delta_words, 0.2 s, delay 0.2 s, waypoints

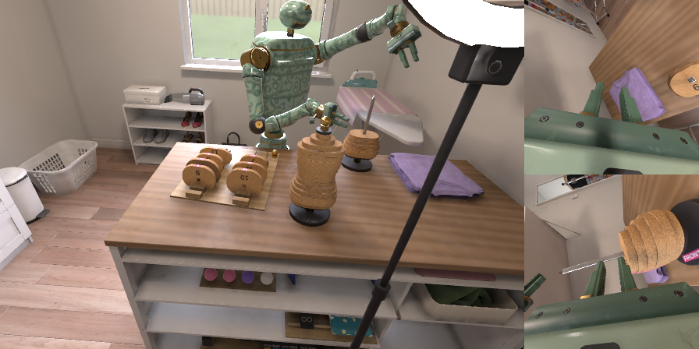R 412 449 1198, 68 7 -73, -1 100 9, 22. L 580 157 1106, 23 70 -68, -41 70 58, 29. Base. Camera 1443, 2 53 85, 100 -5 0

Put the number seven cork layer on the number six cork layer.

R left 33 up 4 near 25 tipaway 8 cw 3 tipleft 1 L down 1 near 1 tipaway 0 B500500500
